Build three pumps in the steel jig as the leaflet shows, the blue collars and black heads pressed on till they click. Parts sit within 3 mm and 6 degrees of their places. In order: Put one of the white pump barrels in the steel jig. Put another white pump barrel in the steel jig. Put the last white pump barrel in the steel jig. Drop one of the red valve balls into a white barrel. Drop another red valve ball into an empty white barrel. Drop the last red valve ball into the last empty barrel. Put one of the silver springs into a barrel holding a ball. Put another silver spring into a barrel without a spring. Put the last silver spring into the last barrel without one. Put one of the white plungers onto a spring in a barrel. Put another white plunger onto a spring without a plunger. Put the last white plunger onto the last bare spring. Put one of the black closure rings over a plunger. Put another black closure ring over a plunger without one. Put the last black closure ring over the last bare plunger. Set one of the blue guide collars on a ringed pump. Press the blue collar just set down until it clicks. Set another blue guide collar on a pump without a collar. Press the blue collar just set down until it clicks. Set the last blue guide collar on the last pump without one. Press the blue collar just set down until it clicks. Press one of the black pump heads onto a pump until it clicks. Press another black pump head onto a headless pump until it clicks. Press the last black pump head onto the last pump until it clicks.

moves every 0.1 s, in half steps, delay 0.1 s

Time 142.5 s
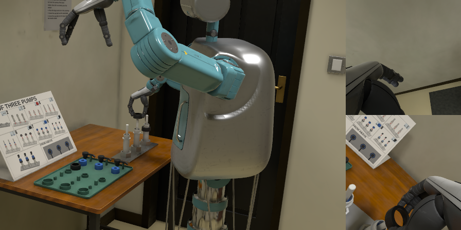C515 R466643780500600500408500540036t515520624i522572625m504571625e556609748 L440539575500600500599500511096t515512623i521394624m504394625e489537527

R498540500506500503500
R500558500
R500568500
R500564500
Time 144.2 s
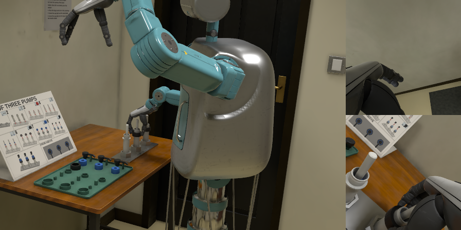C515 R466665780498600502408498540039t516518625i521573626m504572625e555615741 L440539575500600500599500511096t515512623i521394624m504394625e488537527

Rt500496500i500505500m500505500
Rt500497500m500505500
hold
hold
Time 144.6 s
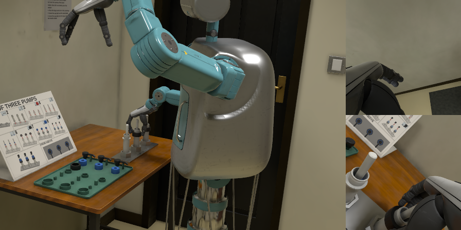C515 R466665780498600502408498540047t515515625i521578626m504576625e555615741 L440539575500600500599500511096t515512623i521394624m504394625e488537527

R500498500
R500484500
R498464500
R495438495t500501500
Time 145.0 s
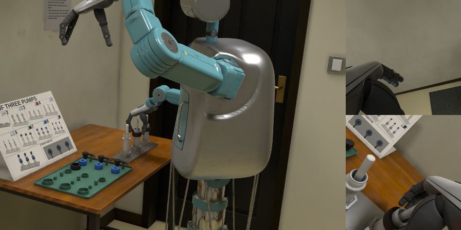C515 R466662780499600502408498540048t515515625i521578626m504578625e555615742 L440539575500600500599500511096t515512623i521394624m504394625e488537527

R489420486
R474418468
R457428451
R441456436
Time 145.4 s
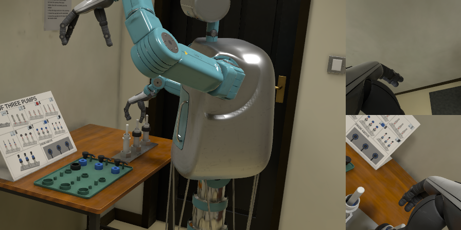C515 R463648777498600502408497540048t515516625i521578626m504578625e554612746 L441539575500600500599500511096t515512623i521394624m504394625e488537527

R431484425498500498500
R429504423
R430516421
R430522421
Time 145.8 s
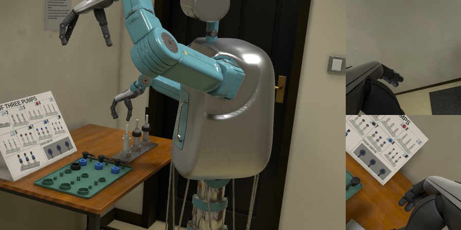C515 R450643762500600502409499540048t515516625i521578626m504578625e542615749 L440539575500600500599500511096t515512623i521394624m504394625e488537527

R430522421
R430522421498498500500
R432524421
R432522421
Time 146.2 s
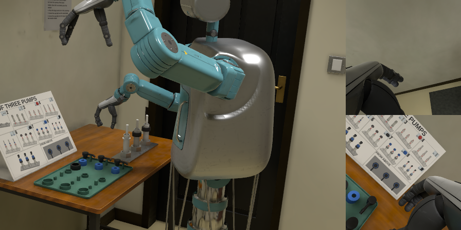C515 R433648743500600501408500540048t515516625i521578626m504578625e526621746 L440539575500600500599500511096t515512623i521394624m504394625e488537527

R432524421
R431532425498500502500
R435544428
R443560436
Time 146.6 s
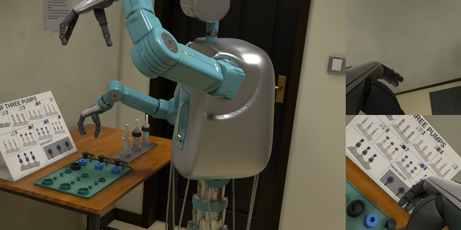C515 R418655726500600501408500540047t515516625i521578626m504578625e510625736 L440539575500600500599500511096t515512623i521394624m504394625e488537527

R454574446
R467582461
R480582476
R492568490
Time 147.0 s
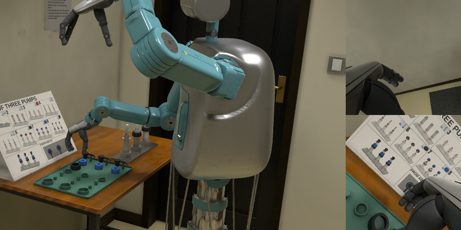C515 R409670716500600501408500540047t515516625i521579626m504578625e502628725 L440539575500600500599500511096t515512623i521394624m504394625e488537527

R498548498
R500524500
R502510500
hold
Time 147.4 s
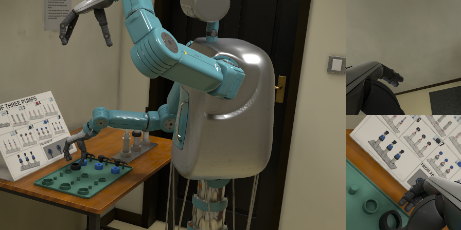C515 R408679715500600501408500540047t515516625i521579626m504578625e502629722 L440539575500600500599500511096t515512623i521394624m504394625e488537527

hold
hold
R500510500
R500520500
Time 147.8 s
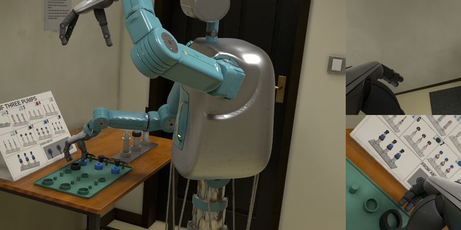C515 R408679715500600500408500540047t515516625i521579626m504578625e502629722 L440539575500600500599500511096t515512623i521394624m504394625e488537527

R500526500
R500522500
R500514500
hold
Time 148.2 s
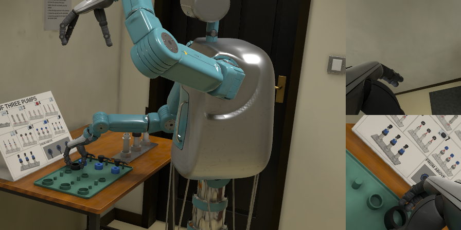C515 R408684715500600500408500540047t515516625i521579626m504578625e502630721 L440539575500600500599500511096t515512623i521394624m504394625e488537527

hold
R500500500498500498500t500503500i500496500m500497500
Rt500505500i500494500m500495500
R500500500500500500500t500505500
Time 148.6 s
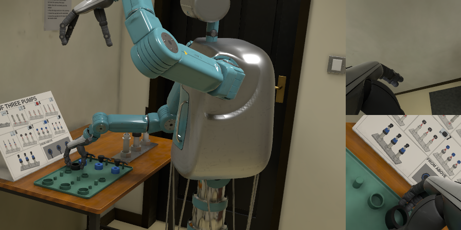C515 R408684715501600500408501540045t516517625i521577626m504576625e502630721 L441539575500600500599500511096t515512623i521394624m504394625e488537527

Rt500505500i500494500m500495500
Rt500500499i500499499m500495500
Rm500495500
Rt500504499i499497499m501500500
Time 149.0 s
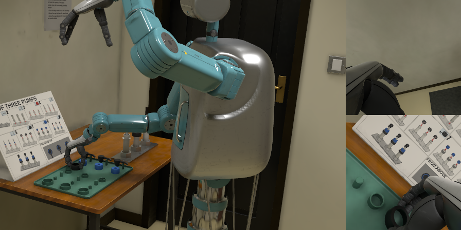C515 R408684715500600500408500540038t515519625i522573625m504571625e502630721 L440539575500600500599500511096t515512623i521394624m504394625e488537527

Rt500510499i499494500
R502496500
R502480502t500510499i500494499m500498499
R507462507t501509499i500492499m500497499e506494522
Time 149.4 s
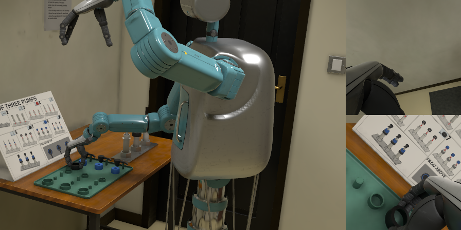C515 R408684715500600500408500540037t515521624i521573626m504572626e502630721 L440539575500600500599500511096t515512623i521394624m504394625e488537527

R522440521
R540426534
R557428550t501510498i499492498m500497499
R570436561t501512498i499491498
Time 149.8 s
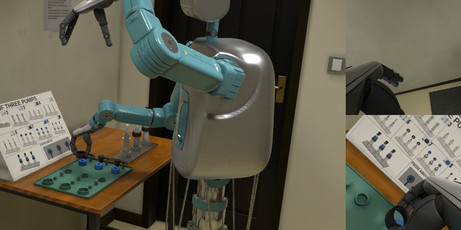C515 R414670720500600500408500540036t515520624i521572626m504572625e506628728 L440539575500600500599500511096t515512623i521394624m504394625e489537527

R575440566t501513498m500496499
R574442568
R574444568i500491498m500497499
R576444568
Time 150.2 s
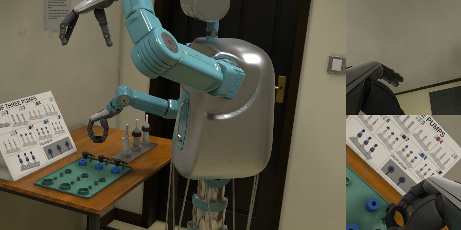C515 R428659732500600500408500540036t515521625i521572626m504571625e521624740 L440539575500600500599500511096t515512623i521394624m504394625e489537527

R576444568
R576446568
R575452566
R569462562
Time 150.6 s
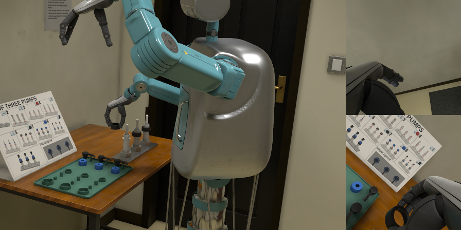C515 R446646748500600500408500540036t515521625i522572626m504571625e537616749 L440539575500600500599500511096t515512623i521394624m504394625e489537527

R552482547
R533502531
R515508515
hold
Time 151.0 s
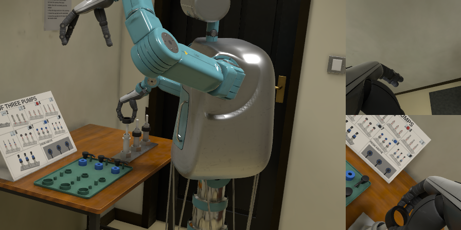C515 R456643756500600499408500540036t515521625i522572626m504571625e549611750 L441539575500600500599500511096t515512623i521394624m504394625e489537527

hold
hold
R500520500497500504500
R500540502495500507500t502513498
R500558500495500505500
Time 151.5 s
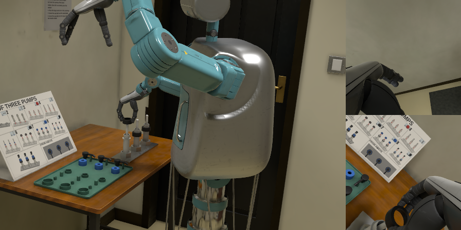C515 R456645757499600499408500540036t515521625i522572626m504571625e550611749 L440539575500600500599500511096t515512623i521394624m504394625e489537527

R500568500
R500562500
R500550500
R500540500
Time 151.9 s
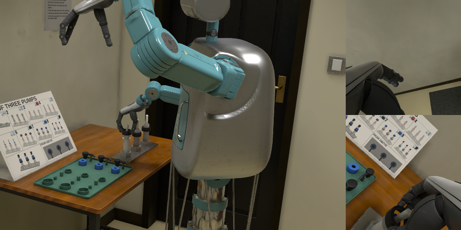C515 R456656757497600497408499540036t516521625i522572626m504571625e552615744 L440539575500600500599500511096t515512623i521394624m504394625e489537527

R500534500
R500518500
R500506500
hold
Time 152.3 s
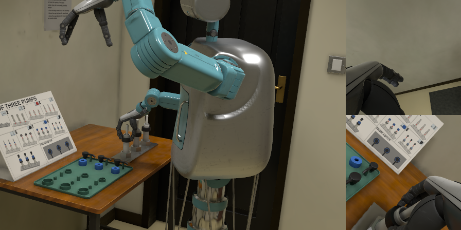C515 R456665757497600497408499540036t516521625i522572626m504571625e552616742 L440539575500600500599500511096t515512623i521394624m504394625e489537527

hold
Rt501509498i499493498m500498499
Rt500503500i500498500m500499500
Rt500499500i500501500m500501500
Rt500499500i500501500
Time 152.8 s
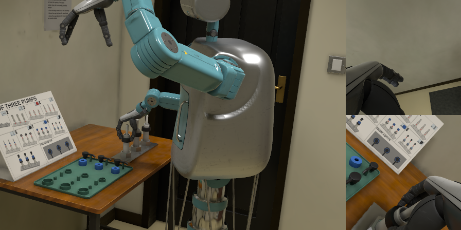C515 R456665757497600497408499540037t516520625i521573626m504572625e552616742 L440539575500600500599500511096t515512623i521394624m504394625e489537527

Rt500499500i500502500m500502500
Rt500498500i500502500m500503500
Rt500495500i500505500m500506500
Rt500496500m500504500
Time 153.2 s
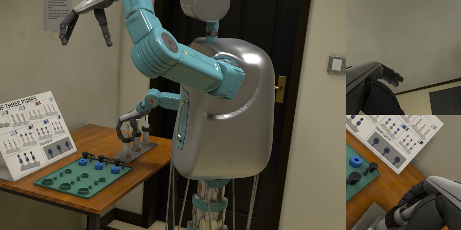C515 R456665757497600497408499540042t516518625i522575626m504575625e552616742 L440539575500600500599500511096t515512623i521394624m504394625e489537527

Rt500498500
Rm500501500
R500496498
R499482496
R499468485t500504499i500497499m500497500
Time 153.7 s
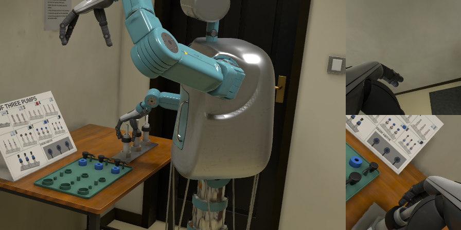C515 R456664757497600497408499540049t515515625i522579626m504578625e552616742 L440539575500600500599500511096t515512623i521394624m504394625e489537527

R495476454m500499500
R489494422502500498500t500508499i499495500m500498500
R486520404t499500500i500500501
R485538397502500498500t500504500i500498500m500498500
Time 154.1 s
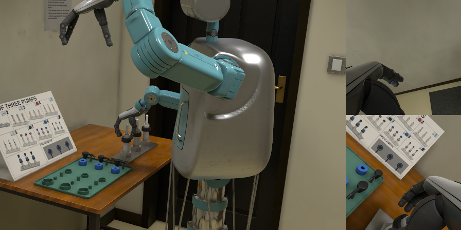C515 R455660748497600497408499540042t516519624i521575625m504577625e551619739 L441539575500600500599500511096t515512623i521394624m504394625e489537527

R485546397501500496500t500498500i501500500
R485548397i500499500
R487548402502500498500i500501500e481528441
R487544410e480518468
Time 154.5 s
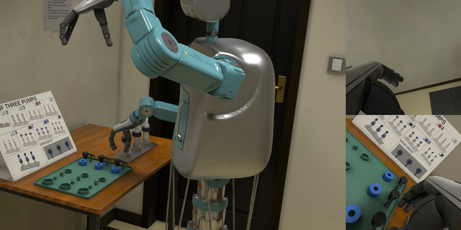C515 R452669726499600499408500540040t515520624i522574625m504575625e547628725 L440539575500600500599500511096t515512623i521394624m504394625e489537527

R492538437e483510482
R495532464e491506486
R499520484e496502491
Re499500496
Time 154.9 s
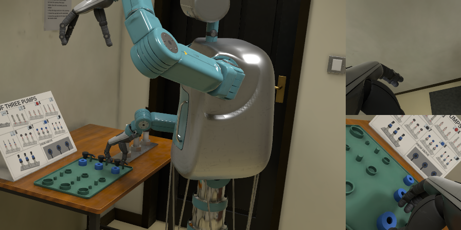C515 R450678712500600500408500540041t515519624i521575625m504575625e544630719 L440539575500600500599500511096t515512623i521394624m504394625e488537527

hold
R500500502500500498500
hold
hold
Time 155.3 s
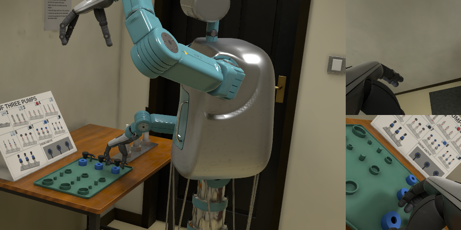C515 R450679711500600500408500540041t515519624i521575625m504575625e544631718 L441539575500600500599500511096t515512623i521394624m504394625e489537527

R500510500
R500522500
R500526498e501498504
R500522498e500498512
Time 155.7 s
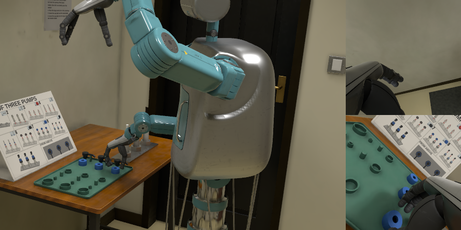C515 R450681711500600500408500540041t515519624i521575625m504575625e544631718 L441539575500600500599500511096t515512623i521394624m504394625e489537527

R500512500
hold
hold
Rt500504500i500495500m500495500
hold
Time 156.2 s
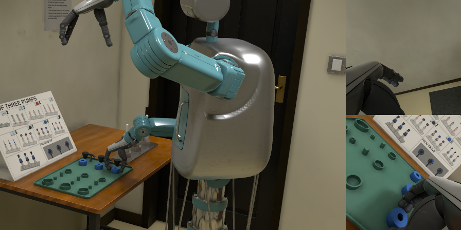C515 R450684711500600500408500540041t515519624i521575625m504575625e543631719 L440539575500600500599500511096t515512623i521394624m504394625e488537527

Ri500495500m500495500
Rt500503500i500495500m500495500
Rt500503500i500495500m500495500
Rt500498500i500495500m500495500
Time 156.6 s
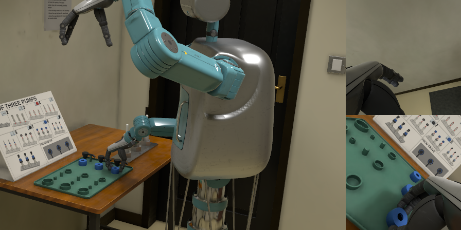C515 R450684711500600500408500540032t515522624i521570625m504569625e543631719 L440539575500600500599500511096t515512623i521394624m504394625e488537527

Rt500502500i500499500m500500499
Rt500508499i499497499m500500499
Rt501515497i499495498m500499499
Ri499493498m500497499
